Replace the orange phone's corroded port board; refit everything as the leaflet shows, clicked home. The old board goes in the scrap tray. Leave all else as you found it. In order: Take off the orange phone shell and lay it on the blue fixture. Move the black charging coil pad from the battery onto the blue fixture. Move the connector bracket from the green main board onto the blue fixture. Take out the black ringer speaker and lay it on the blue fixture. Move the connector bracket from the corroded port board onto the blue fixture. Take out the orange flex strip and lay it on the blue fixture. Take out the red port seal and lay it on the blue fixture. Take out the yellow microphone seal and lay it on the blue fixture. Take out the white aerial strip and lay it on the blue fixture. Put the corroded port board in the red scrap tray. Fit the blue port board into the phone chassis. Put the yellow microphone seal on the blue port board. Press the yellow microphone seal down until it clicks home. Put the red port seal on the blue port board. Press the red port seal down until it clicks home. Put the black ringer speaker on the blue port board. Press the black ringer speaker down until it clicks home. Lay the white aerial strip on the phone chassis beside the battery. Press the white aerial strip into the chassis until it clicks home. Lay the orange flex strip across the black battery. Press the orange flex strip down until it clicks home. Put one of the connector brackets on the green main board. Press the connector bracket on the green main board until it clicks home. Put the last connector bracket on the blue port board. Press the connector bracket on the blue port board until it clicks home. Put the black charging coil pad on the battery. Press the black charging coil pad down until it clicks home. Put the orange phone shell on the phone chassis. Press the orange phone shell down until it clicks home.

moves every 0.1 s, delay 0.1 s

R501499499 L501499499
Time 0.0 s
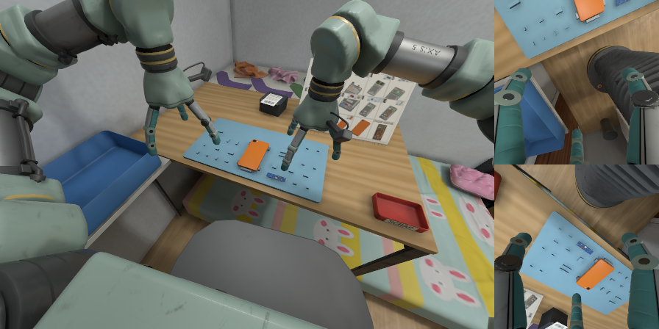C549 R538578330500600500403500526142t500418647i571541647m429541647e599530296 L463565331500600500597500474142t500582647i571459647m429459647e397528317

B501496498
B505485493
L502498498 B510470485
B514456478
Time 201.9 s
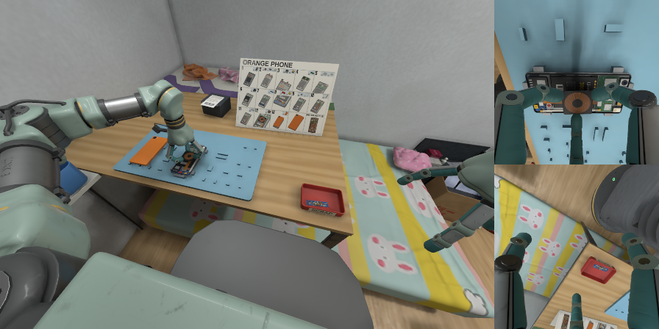C549 R595575285500600500403500525142t500418647i571541647m429541647e642535237 L442615361500600500472500596044t500532633i526485633m475486633e388552315

hold
L499499499
L499499499500501500500
hold
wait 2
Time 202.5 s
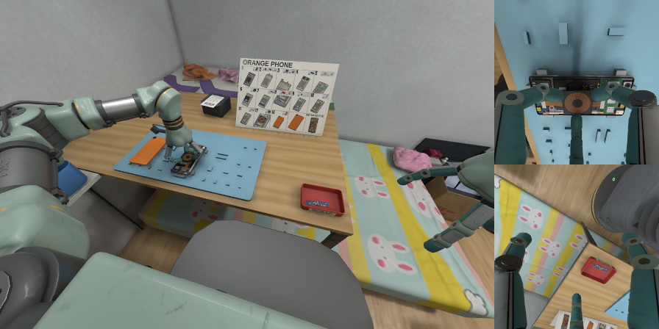C549 R594575285500600500403500525142t500418647i571541647m429541647e642535237 L441615361500600500473500596044t500532633i526485633m475486633e388552315

L500501499
L500504499
L500505499500501500500
L500505499
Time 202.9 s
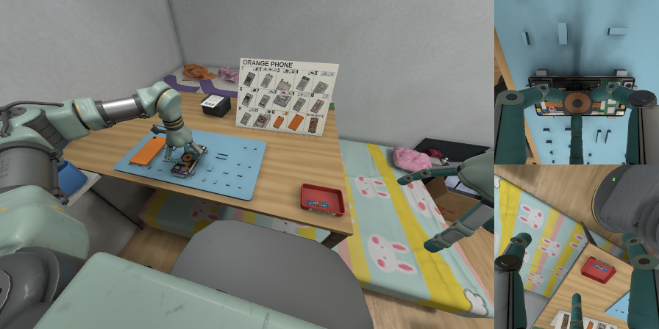C549 R595575285500600500403500525142t500418647i571541647m429541647e642535237 L441616361500600500473500596044t500532633i526485633m475486633e388552315

L500503499
L500502499
L500501499
hold
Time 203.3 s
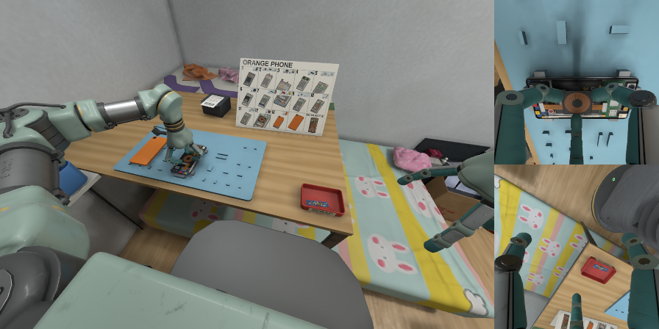C549 R595575285500600500403500525142t500418647i571541647m429541647e642535237 L441618361500600500474500596044t500532633i526485633m475485633e388553315

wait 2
Li494504498
Lt500498500i496502499m503502499
Lt500500501i500500501m499500501
Lt500502501i503498502m496498502
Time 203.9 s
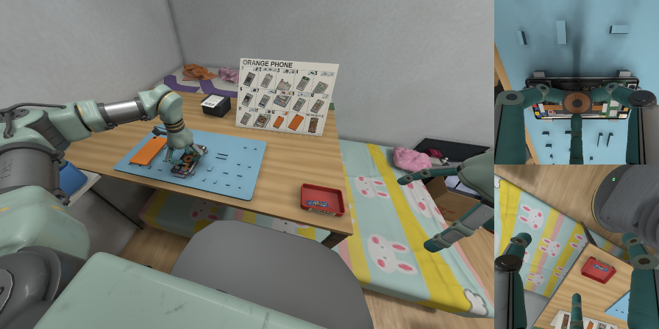C549 R595575285500600500403500525142t500418647i571541647m429541647e642535237 L441618361500600500474500596044t500532633i526485633m475485633e388553315

Li504498502m495498502
Li505498502
Lt500501501
hold
